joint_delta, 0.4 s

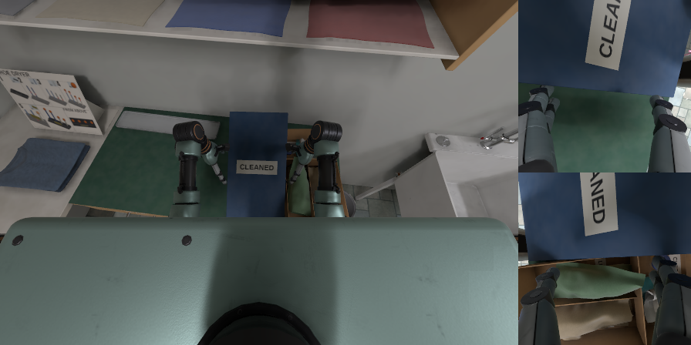R joints 5 -6 102 11 -107 8, 442 -138 157, 0 28 -96, 100 -7 -2, 126, tips 0 -75 146, 12 75 146, -12 74 147. L joints 5 -4 102 13 -107 9, 442 150 155, 0 -29 -96, -100 -8 2, 126, tips 0 75 146, 12 -79 145, -12 -74 146. Torso joints 901. Base. Head 0 66. Camera 113 2 819, 41 0 -91, 0 -100 0

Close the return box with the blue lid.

R499501501500500500500t500500500i500500500m500500500 L500498499499499495494t500500500i500509503m500501500 B500497499
